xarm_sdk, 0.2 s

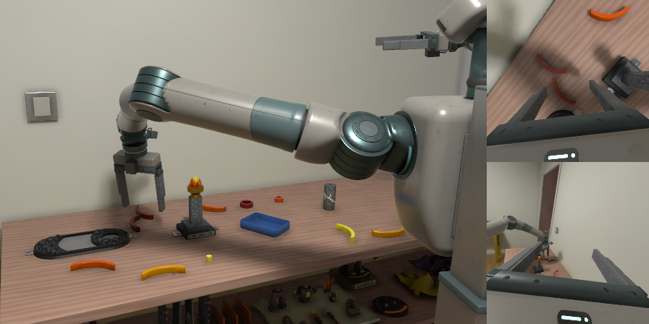R 557 -8 544, 26 96 -7, 96 -26 8, 128. L 565 697 64, 17 -8 -98, -43 -90 0, 108. Base. Camera -807 608 552, 96 -15 -25, -15 -99 2
right.set_servo_cartesian([556.5, -8.4, 543.7, 132.9, -84.0, 122.1])
right.set_gripper_position(850)
left.set_servo_cartesian([565.2, 697.4, 64.2, 179.9, -10.7, -25.5])
left.set_gripper_position(720)
base.move(0.0, 0.0, 0.0)

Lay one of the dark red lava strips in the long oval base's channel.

right.set_servo_cartesian([556.4, -8.3, 543.5, 132.0, -83.9, 122.9])
left.set_servo_cartesian([565.5, 702.3, 64.3, 180.2, -13.8, -8.1])
